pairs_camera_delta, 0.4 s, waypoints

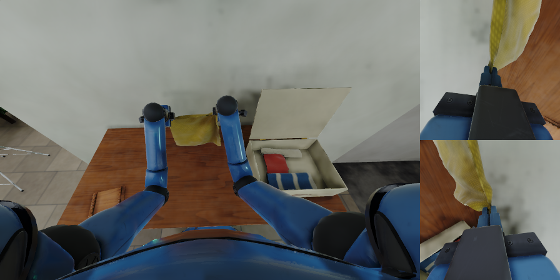R 56 -137 730, -2 -7 100, -3 -100 -7, 7. L -212 -116 742, -2 -7 100, 3 100 7, 5. Base. Camera 873, 0 -60 -80

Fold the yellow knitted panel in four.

R: position x=+1 y=+37 z=-4 rotation rx=-1.9 ry=+0.0 rz=+0.0 grip=+1 | L: position x=+1 y=+34 z=-3 rotation rx=-2.0 ry=-0.2 rz=-0.3 grip=-5 | base forward=+0 left=+0 turn_left=+0.0
